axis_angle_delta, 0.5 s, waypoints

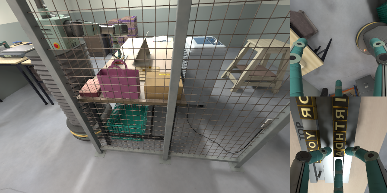R 486 -310 40, -1 0 -100, 43 90 0, 29, tips 0 -27 147, 22 12 146, -14 8 143. L 468 414 269, 0 0 -100, 0 -100 0, 142, tips 0 82 147, 71 -41 147, -71 -41 147. Base. Camera -905 -906 579, 76 16 -63, 17 -98 -5

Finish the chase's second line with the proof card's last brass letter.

right position: -7.2 -3.0 2.5; rotation: 0.01 0.00 1.00 11.1; gripper: 3.5; thumb: 0.0 0.1 -0.1; index: 0.0 0.1 0.1; middle: -0.8 0.5 0.3
left position: 0.0 0.0 0.1; rotation: -0.62 -0.78 0.13 0.1
base: 0.0 0.0 0.0
